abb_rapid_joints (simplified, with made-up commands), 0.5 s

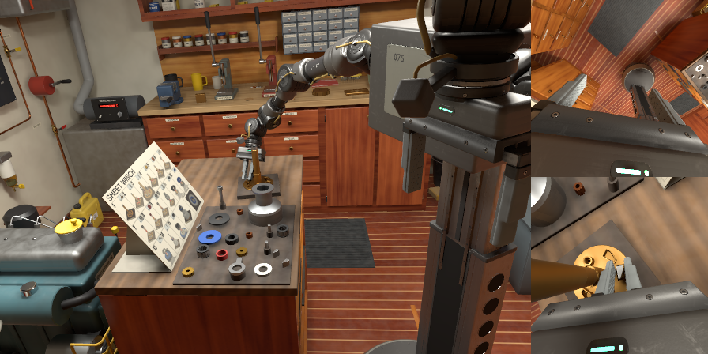R joints 33 73 -114 42 32 51 -103, 327 -707 50, 43 41 -80, 69 -72 0, 18. L joints -23 142 28 100 -72 45 131, 466 428 543, 0 0 -100, 0 -100 0, 110. Torso joints 936. Base. Camera 772 694 771, -31 -84 -44, -92 39 -9
T_ROB_R: MoveAbsJ [33.3,73.1,-114.2,42.4,31.7,51.0,-103.1], v10, fine, tool0;
T_ROB_R: g_MoveTo 17.8;
T_ROB_L: MoveAbsJ [-23.1,142.5,27.6,99.9,-72.5,44.7,131.1], v10, fine, tool0;
T_ROB_L: g_MoveTo 110.0;
Set_torso [935.6];
Set_base [0.0,0.0,0.0];

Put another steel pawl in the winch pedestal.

T_ROB_R: MoveAbsJ [38.5,75.1,-115.9,41.8,29.0,53.4,-101.6], v80, fine, tool0;
T_ROB_R: g_MoveTo 17.2;
T_ROB_L: MoveAbsJ [-23.2,142.5,27.6,99.9,-72.5,44.7,131.1], v10, fine, tool0;
